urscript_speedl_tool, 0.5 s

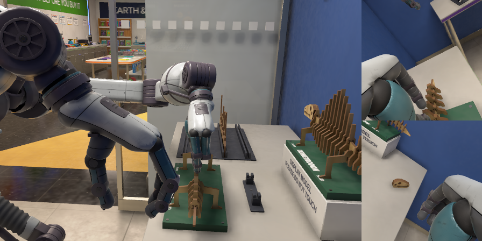R -73 241 404, 0 100 -1, 100 0 -7, 50, tips 22 23 153, 30 93 155, 6 94 154. L 48 330 735, 1 100 -6, -12 6 99, 2, tips 21 -42 153, 24 -75 155, 9 -53 83. Base. Camera 489, 0 28 96, 100 -1 0

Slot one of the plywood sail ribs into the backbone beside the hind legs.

speedl(in_tool([0.000, 0.000, 0.000, 0.00, 0.00, 0.00]), a=5) # right
rq_move(147) # right
set_thumb([0.000, 0.000, 0.000]) # right
set_index([0.000, 0.000, 0.000]) # right
set_middle([0.000, 0.000, 0.000]) # right
speedl(in_tool([-0.030, 0.132, -0.062, 0.00, -0.01, -0.19]), a=5) # left
rq_move(248) # left
set_thumb([0.000, 0.000, 0.000]) # left
set_index([0.000, 0.000, 0.000]) # left
set_middle([0.000, -0.003, 0.009]) # left
set_base([0.000, 0.000, 0.000])
